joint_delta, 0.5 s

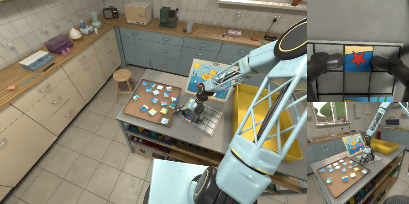R joints 29 43 31 122 -21 33 -46, 552 10 18, -18 16 -97, 48 87 6, 47, tips 0 -36 158, 30 116 164, 0 35 161, -30 116 164. Torso joints 578. Base. Camera 15 213 844, 62 8 -78, 14 -99 0

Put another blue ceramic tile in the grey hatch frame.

R490476512493526523524504t500498501i500505497m500502501r500504497 B500500500
